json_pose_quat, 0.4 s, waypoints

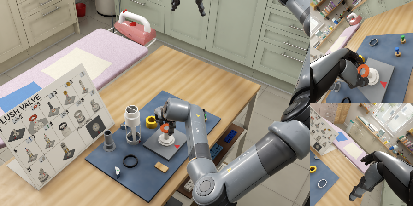R 586 -231 1302, 0 0 -100, 100 0 0, 96, tips 17 -13 122, 29 106 123, 6 107 125, -18 107 121. L 525 67 954, 0 0 -100, -74 67 0, 43, tips 17 -17 124, 26 -77 125, 6 -77 124, -14 -42 57. Base. Camera 143 916 1940, 34 -65 -68, -89 -45 0
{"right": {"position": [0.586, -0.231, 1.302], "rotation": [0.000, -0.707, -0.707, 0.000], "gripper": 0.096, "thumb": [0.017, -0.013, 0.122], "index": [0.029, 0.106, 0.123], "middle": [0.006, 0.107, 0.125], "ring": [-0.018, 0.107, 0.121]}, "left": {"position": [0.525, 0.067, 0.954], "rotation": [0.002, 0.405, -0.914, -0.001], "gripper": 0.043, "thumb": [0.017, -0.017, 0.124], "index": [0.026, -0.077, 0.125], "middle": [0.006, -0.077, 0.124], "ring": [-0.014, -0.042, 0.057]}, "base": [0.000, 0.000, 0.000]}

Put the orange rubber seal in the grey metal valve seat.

{"left": {"position": [0.526, 0.068, 0.949], "rotation": [0.002, 0.406, -0.914, 0.001], "gripper": 0.029, "thumb": [0.017, -0.022, 0.123], "index": [0.026, -0.075, 0.124], "middle": [0.006, -0.074, 0.123], "ring": [-0.014, -0.042, 0.060]}}
